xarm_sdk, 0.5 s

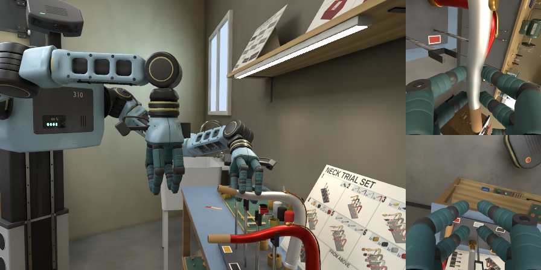R 613 -86 285, 0 0 -100, -84 54 0, 9, tips 19 -13 131, 19 12 131, -19 13 131, -19 -13 131. L 704 99 242, 50 -66 -57, 47 -34 81, 12, tips 19 15 129, 19 -13 130, -19 -13 129, -19 14 129. Base. Camera 1022 -524 427, -58 81 -7, 81 59 1
right.set_servo_cartesian([613.3, -85.8, 285.0, -180.0, 0.0, -122.4])
right.set_gripper_position(68)
right.move_thumb(18.7, -12.6, 131.4)
right.move_index(18.6, 12.5, 131.2)
right.move_middle(-18.6, 12.7, 131.1)
right.move_ring(-18.6, -12.6, 131.2)
left.set_servo_cartesian([703.8, 98.6, 242.3, 124.8, 8.2, 42.8])
left.set_gripper_position(90)
left.move_thumb(18.7, 14.5, 129.0)
left.move_index(18.6, -13.5, 129.6)
left.move_middle(-18.6, -12.6, 129.2)
left.move_ring(-18.6, 13.6, 129.5)
base.move(0.0, 0.0, 0.0)

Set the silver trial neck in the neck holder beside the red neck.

right.set_servo_cartesian([613.2, -85.9, 285.1, -180.0, 0.0, -122.4])
right.set_gripper_position(65)
right.move_thumb(18.7, -12.8, 131.5)
right.move_index(18.6, 11.7, 130.8)
right.move_middle(-18.6, 12.7, 131.3)
right.move_ring(-18.6, -12.5, 131.2)
left.set_servo_cartesian([700.0, 96.4, 224.5, 125.1, 4.5, 42.7])
left.set_gripper_position(0)
left.move_thumb(18.2, -6.1, 118.9)
left.move_index(17.6, 18.6, 109.6)
left.move_middle(-19.6, 18.3, 110.3)
left.move_ring(-19.6, -18.5, 109.4)
